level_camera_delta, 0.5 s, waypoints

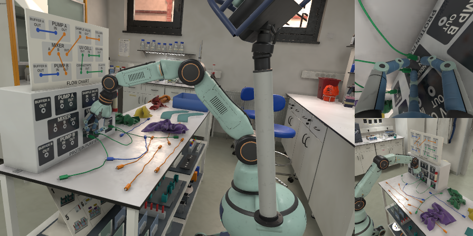R -365 356 1034, -39 91 12, -87 -40 28, 28, tips 0 -19 145, 22 12 146, -20 11 147. Base. Camera 455, 2 25 97, 100 -8 0

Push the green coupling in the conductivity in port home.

R525479494490522530503t500496502i500500501m499500500
